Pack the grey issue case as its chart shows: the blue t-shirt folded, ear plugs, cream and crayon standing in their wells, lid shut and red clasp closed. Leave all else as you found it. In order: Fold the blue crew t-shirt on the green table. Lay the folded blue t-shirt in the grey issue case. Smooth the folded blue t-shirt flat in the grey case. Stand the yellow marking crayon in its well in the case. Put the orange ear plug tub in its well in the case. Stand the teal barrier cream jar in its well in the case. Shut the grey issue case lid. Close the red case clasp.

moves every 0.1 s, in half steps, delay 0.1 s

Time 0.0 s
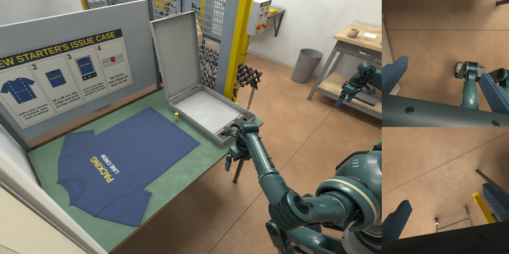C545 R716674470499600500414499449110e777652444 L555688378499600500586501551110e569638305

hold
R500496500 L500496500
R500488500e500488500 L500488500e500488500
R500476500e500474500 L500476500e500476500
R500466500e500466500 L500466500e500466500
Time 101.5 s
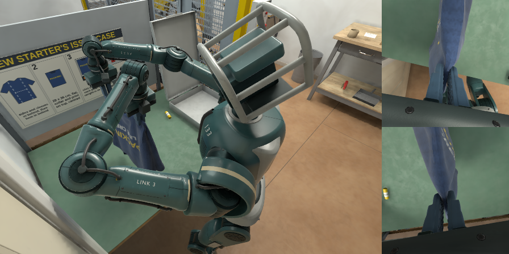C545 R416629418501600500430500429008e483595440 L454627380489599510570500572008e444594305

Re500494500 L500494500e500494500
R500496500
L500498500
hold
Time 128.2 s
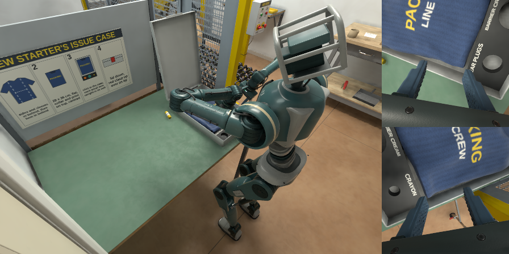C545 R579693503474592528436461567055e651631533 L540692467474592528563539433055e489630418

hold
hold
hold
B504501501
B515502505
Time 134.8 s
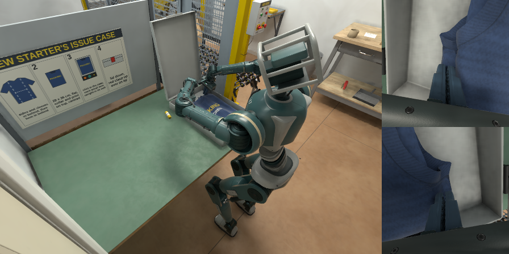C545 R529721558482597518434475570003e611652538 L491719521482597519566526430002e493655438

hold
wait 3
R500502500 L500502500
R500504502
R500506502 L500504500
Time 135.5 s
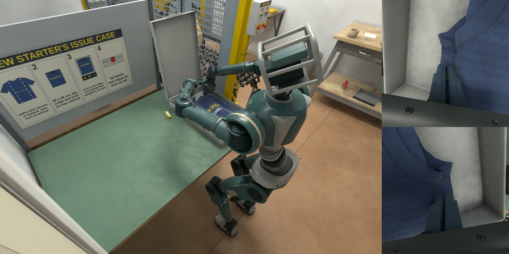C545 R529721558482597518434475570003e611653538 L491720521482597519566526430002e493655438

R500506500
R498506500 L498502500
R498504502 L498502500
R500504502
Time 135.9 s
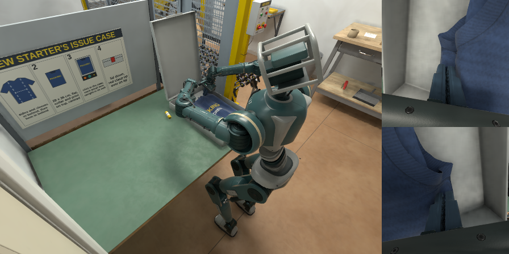C545 R529722558482597518434475570003e610653538 L491721521482597519566526430002e493656438

R500504500 L500502502
R500504500 L500504502
R498504502
R498504502 L500502500
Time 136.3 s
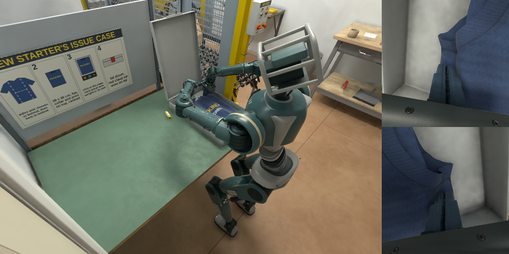C545 R529723558482597518434475570003e610654538 L490721522482597519566526430002e493656438

R500504500 L500502500
R500504500 L500504500
R500504502 L500504502
R500504502 L500504502
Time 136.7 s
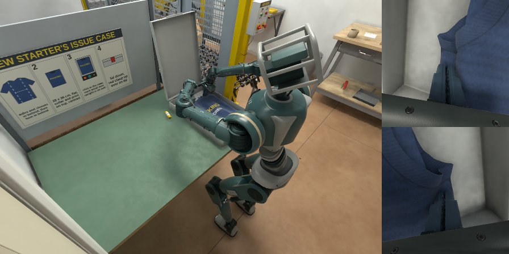C545 R528724558482597518434475570003e610654538 L490722522482597519566526430002e493657438

R500506500 L500504500
R498506500 L498504500
hold
R500504502 L500504500
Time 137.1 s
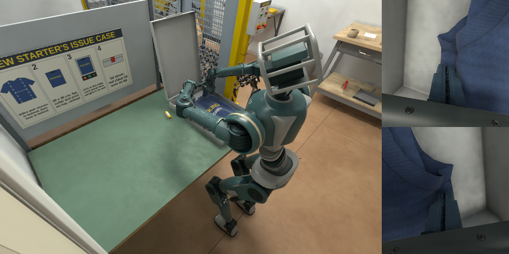C545 R528725558482597518434475570003e609655538 L490723522482597519566526430002e493657438

R500504502
R500506500 L500504502
hold
R500506500 L500504502
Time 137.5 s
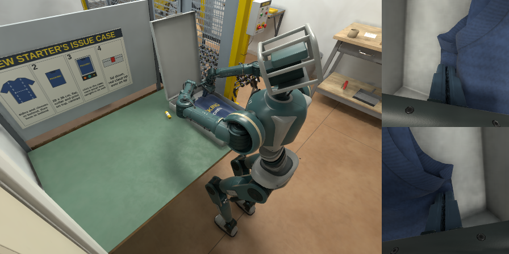C545 R528726559482597518434474570002e609655538 L490724522482597519566526430002e494657438

hold
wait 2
L498502500
hold
L500504500
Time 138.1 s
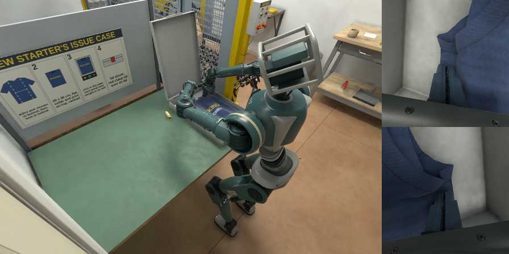C545 R528726559482597518434474570003e609655538 L490724522482597519566526430002e494658438

L500504502
L500504502
L500504502
L500504502
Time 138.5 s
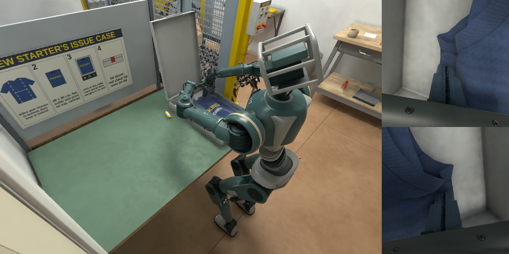C545 R528726559482597518434474570003e609655538 L490725522482597519566526430002e494658439

hold
L498504500
hold
R498506500 L498504502
R496506501 L497504506
R495506503 L497504508
R495504505 L496504509
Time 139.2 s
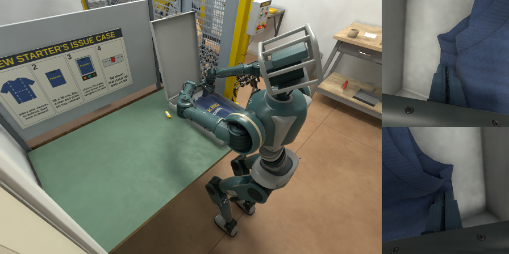C545 R528726559482597519434474570003e609655537 L490725523482597519566526430002e495658439

R495504505 L496502509
R493504505 L496502509
R493504503 L495502507
R495504503 L495502507
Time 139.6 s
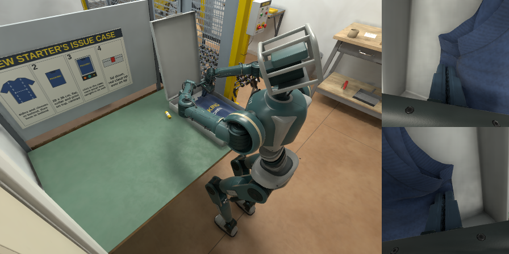C545 R527726560482597518434475570003e607655537 L489725524482597519566526430002e496659441

R495504505 L496502509
R495504505 L496502509
R493504505 L496502509
R493504505 L494500509
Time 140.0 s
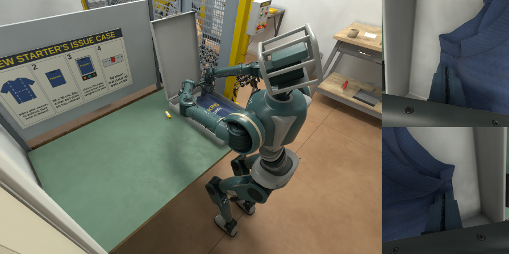C545 R525726560482597518434475570003e606656536 L488725526482597519566526430002e498659442

R495504505 L494500509
R495504505 L496502509
L497502508
hold
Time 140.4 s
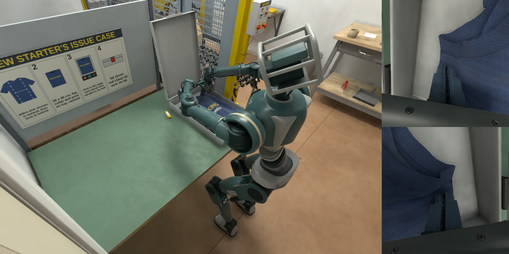C545 R524726561482597518434475570003e604656536 L487725528482597519566526430002e500659444

hold
L500502500
hold
R500500502 L500496500
R500490502 L500488500
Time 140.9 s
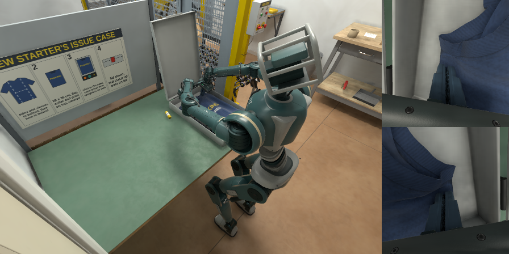C545 R524726562482597518434475570003e604656536 L487725528482597519566526430002e500659444

R500474500 L500472500
R503454496 L502454498
R507442493 L505442493
R510436490 L510438488
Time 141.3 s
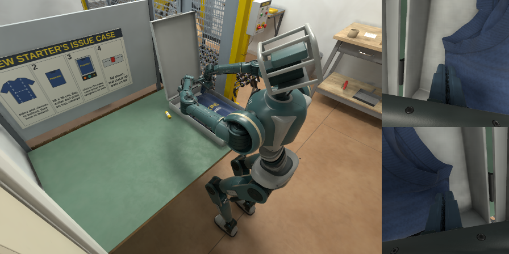C545 R524718561482597519434474570003e605653536 L487717528482597519566526430002e499656443

R515436484 L515438484e480462484
R518440481 L518440481
R515456484 L515456484
R507482493 L505482493
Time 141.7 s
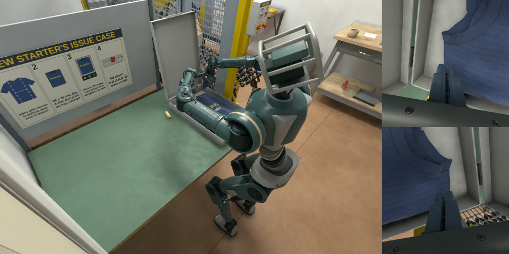C545 R528705558482597519434474570003e610645538 L491703524482596519566527430002e494648440

hold
hold
hold
R505496497498506502540 L498500498500496498539
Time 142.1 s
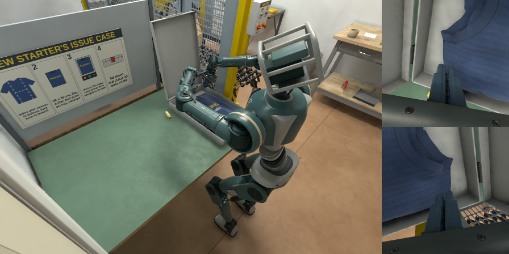C545 R528704557482597518434474570003e611644539 L491702524482597519566526430002e493647439

R509492494495512503540 L495500495501492496500
R514486490491516503540 L492498490501490496500
R516484489489520502540 L490498488501486496500
R519482487489522502540 L488496490501484494500
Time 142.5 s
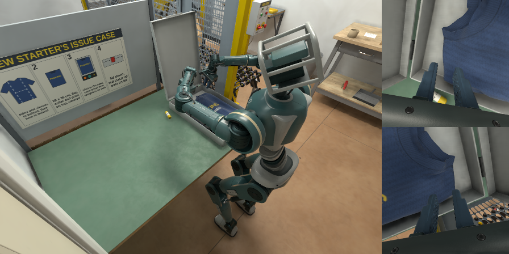C545 R531702555482597516441477578027e613644539 L490702522483597518571525434029e493647438

R521482485489522502540 L488498490501484494500
R523484488489524504537 L488498488503484494500
R523486488487524504500 L488498488503486494500
R523484488487522502500 L488498490501486494500
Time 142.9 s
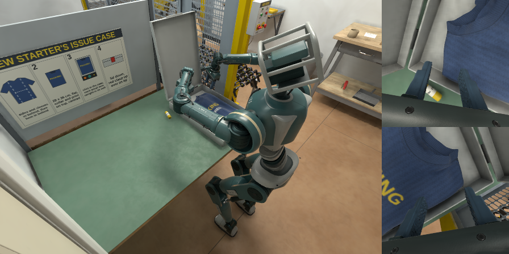C545 R535698552482598511457483589063e618643540 L487701520485597518580523444041e490648436

R523484488489522502500 L488498490501484494500
R525486486489522502500 L488498490501484494500
R525486486487522502500 L490498490501486494500
R524488488487522504500 L488498490503484496500e490494490
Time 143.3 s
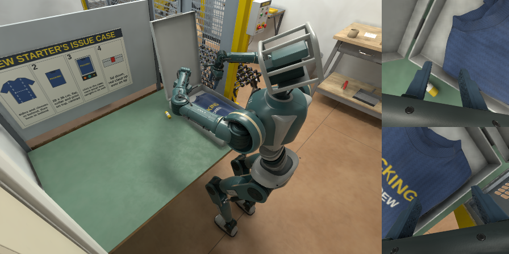C545 R541694549482598505473490596077e624642541 L484701517488598518587519454041e489648433

R526490489489524504500 L488500490503484496500e492496490
R526488489489524502500 L490498490501484494500e492498490
R526488489489522502500 L490498490501484494500
R526492489494524501500 L488500490501486494500
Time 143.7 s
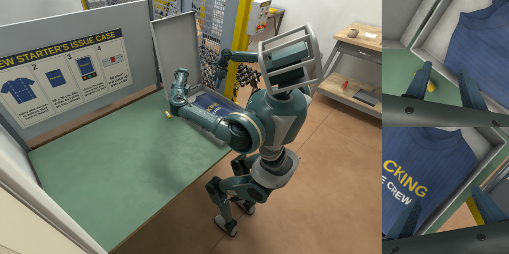C545 R546692547479598500491498600077e631642541 L482700515489598518592516465041e487648431

R530492491498526500500 L490500490501486494500
R532492492498524498500 L488500490503484494500
R534492490498524498500 L487500492503484494500
R536492490500526500500 L489500492501484494500
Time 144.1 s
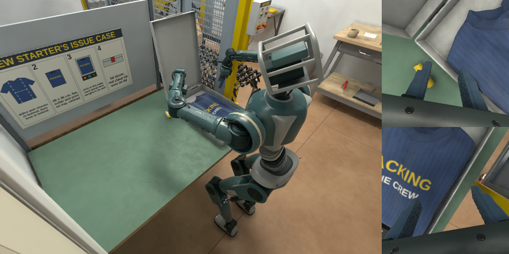C545 R553690544480598502510500599077e637641541 L479701513491598518596513477041e485648429

R538492493500526500500 L489498492501484494500
R540492493500526498500e536488494 L489500492503486494500
R538492493498526498500 L487500492503486494500
R538492493498524498500 L489500492501484496500
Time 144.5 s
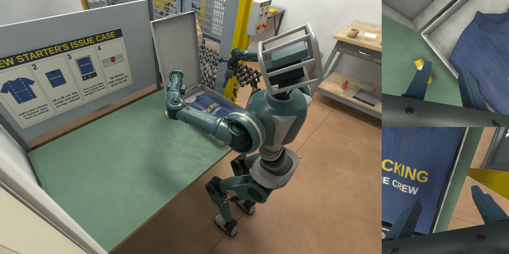C545 R562688542481598506530500595077e645640540 L477700511494598519599509488041e484649427

R542494493500524498500 L489500492501484496500
R542494493500526500500 L489500492501484494500
R540494493500526500500 L489500492501484494500
R540496495498526498500 L489500492503486494500
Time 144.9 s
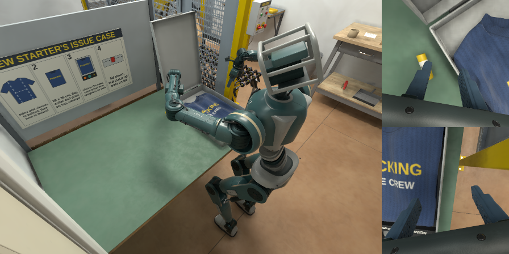C545 R571687541483598509549501587077e653640539 L474700509495598519600505501041e483649425

R537496497498526498500 L489500492503486494500
R536496494500524498500 L489500492501484494500
R536496494500524498500 L489500492501484496500
R535496496498526500500 L487502494500484498500
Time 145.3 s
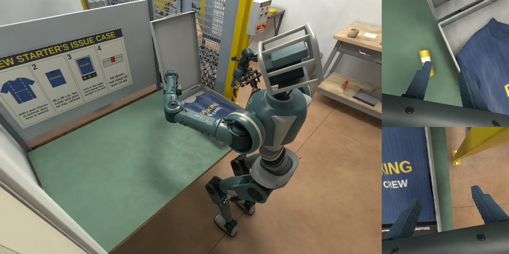C545 R579686539486598512565500576077e659640537 L472700507497598520599500513041e482650423

R533498498498526500500 L487506496500484498500
R531498497498526498500 L487510496498484500500
R529498497498526498500 L485514495498484500500e500498498
R529498497500524500500 L487516496498484500500
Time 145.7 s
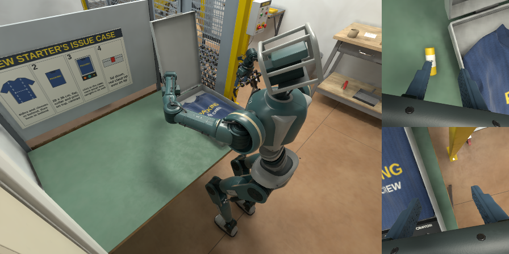C545 R586685539489599513579500562077e665641534 L469702506496598519597500525041e481650422

R527498497500524500500 L485518495498484500500
R527498499498526500500 L486520498498484500500
R527498499498526500500 L484522497498484500500
R529498497498526500500 L484524497498484500500
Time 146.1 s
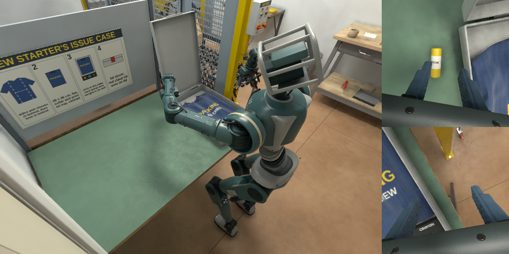C545 R592685538492599514589501545077e669642532 L465706505494598517593499537041e482651423

R527498497500526498500 L484524497500484500500
R527500499500526498500 L488518500500486500500
R525500498498524500500 L490512498498490500500
R527500499498524500500 L496506499
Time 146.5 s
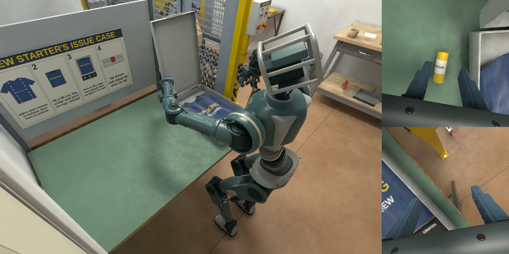C545 R598684538495599515596501526077e673642530 L462711505493599515588499547041e482653424

R524498500498526500500
R522498500498526500500
R522500500500526498500
R522500500500526498500
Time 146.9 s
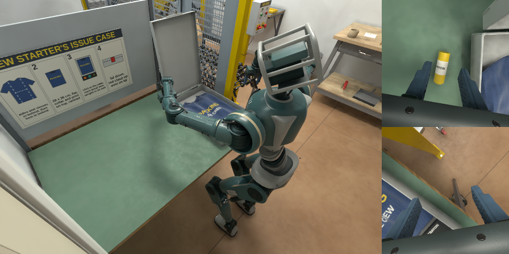C545 R604684537498599514600501507077e677643528 L462711505492599515588500548041e483654424

R520500500498524500500
R516500501498520500500
R512500502500514500500
R506500501
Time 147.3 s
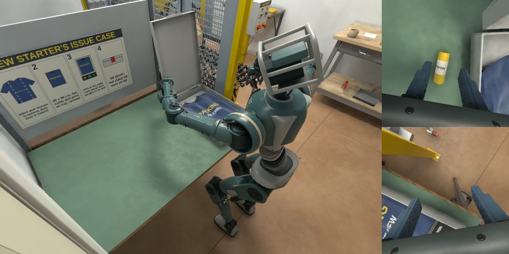C545 R607684537501599514599500490077e679644526 L462711505492599515588500548041e483654424

R502500500500502500500
hold
hold
L498506502500498502497
L497512504
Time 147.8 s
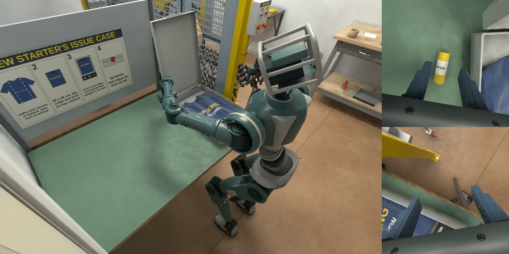C545 R608684538501599514599500488077e680644526 L462711505492599515588500548041e483654424

L495520505
L493524505502498500500
L493524505
L495524503
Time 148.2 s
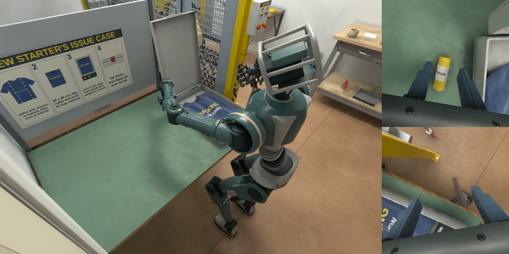C545 R608684538501599514599500488077e680644526 L461716506491598515587500550038e484656425

L498526502500498500500
L500526502
L500526500
L500526500
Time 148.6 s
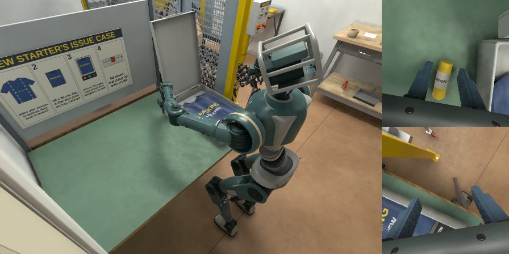C545 R608684538501599514599500488077e680644526 L460721507491598515586500550038e485659427

L500522500
L500514500
L498508500
hold
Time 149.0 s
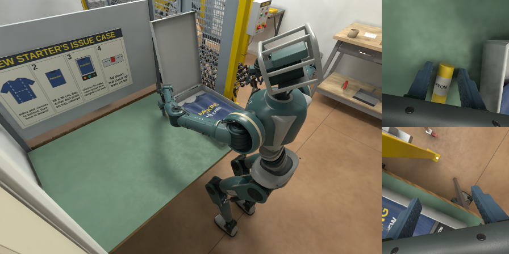C545 R608684538501599514599500488077e680644526 L460726507491598515586500550038e486661427

L500500500
hold
L500500500500500502495
hold
hold
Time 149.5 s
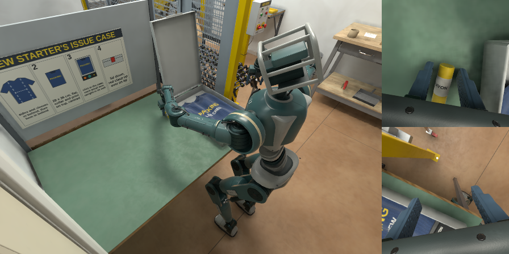C545 R608684538501599514599500488077e680644526 L460726507490598515586501550033e486661427

L500498500500500498495
hold
L500500500500500500495
hold
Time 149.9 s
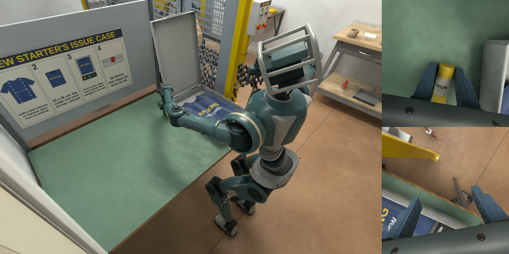C545 R608684538501599514599500488077e680644526 L460726507491598515586500550024e486661427

L500502500500500500495
hold
L500500500500500500495
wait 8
L500486500
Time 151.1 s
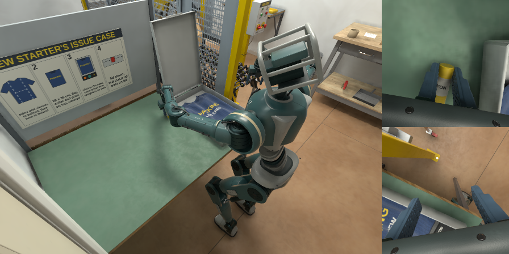C545 R608684538501599514599500488077e680644526 L460726507491598515586500550021e486661427

L500474500e495480495
L500472498500506500500
L503480496500512500500
L501490492500518500500
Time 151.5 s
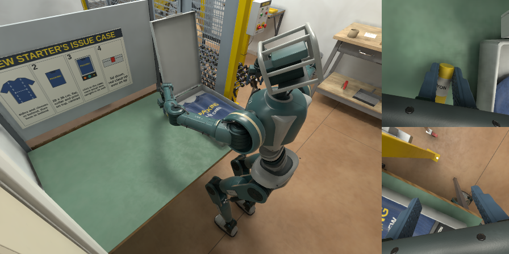C545 R608684538501599514599500488077e680644526 L460721506491598515587500549021e485658426

L500496488500524500500
L499498482500526500500
L502500478500524498500
L501500474500524498500
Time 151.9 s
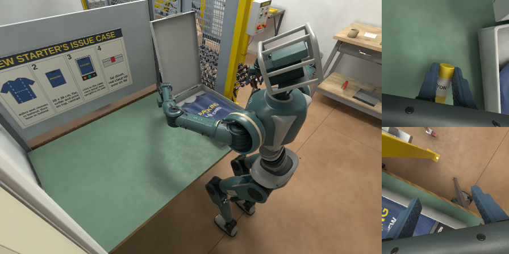C545 R608684538501599514599500488077e680644526 L460720504493598517594501533021e482658423

L499500469500526500500
L498500465500526500500
L499500461498524500500
L500500457498524500500
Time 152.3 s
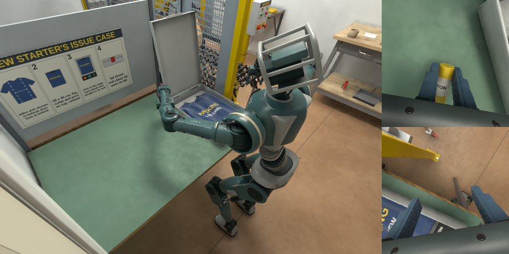C545 R608684538501599514599500488077e680644526 L460720497497598518599500514021e479658415

L498500455500526500500
L498500453500526500500
L499498451500524498500e487490451
L499498449498524498500
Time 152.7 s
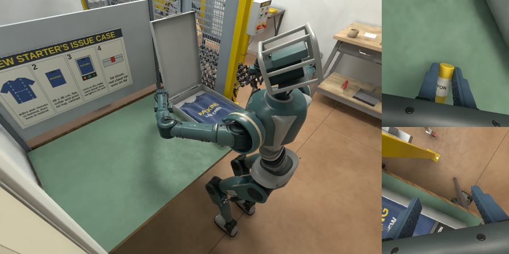C545 R608684538501599514599500488077e680644526 L460720487500598518600501495021e475659405

L497500449498526500500
L497502449500526500500
L497500449500524500500
L497498449500524500500
